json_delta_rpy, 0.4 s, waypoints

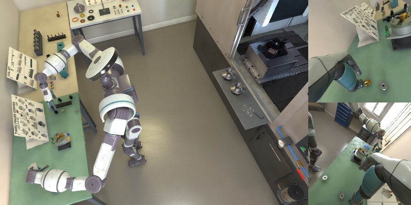R 543 -269 193, 0 0 -100, 8 100 0, 106, tips 21 -7 154, 30 117 157, 6 122 155. L 724 260 68, 0 -1 -100, -58 82 -1, 7, tips 22 -39 154, 24 -77 155, 9 -54 93. Base. Camera -76 993 1805, -11 -52 -84, -96 28 -5

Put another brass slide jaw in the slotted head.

{"right": {"position": {"x": 0.0, "y": -0.2, "z": 0.3}, "thumb": {"thumb_x": 0.1, "thumb_y": 0.1, "thumb_z": 0.0}, "index": {"index_x": -0.2, "index_y": 5.1, "index_z": -2.3}, "middle": {"middle_x": 0.1, "middle_y": 0.2, "middle_z": 0.0}}, "left": {"position": {"x": 12.3, "y": 13.3, "z": -7.4}, "rotation": {"roll": 0.1, "pitch": -0.7, "yaw": 2.0}, "thumb": {"thumb_x": -0.2, "thumb_y": 0.5, "thumb_z": -0.7}, "index": {"index_x": -0.1, "index_y": -0.1, "index_z": 0.0}, "middle": {"middle_x": 0.0, "middle_y": -0.1, "middle_z": -0.7}}, "base": {"forward": 0.0, "left": 0.1, "turn_left": 0.0}}
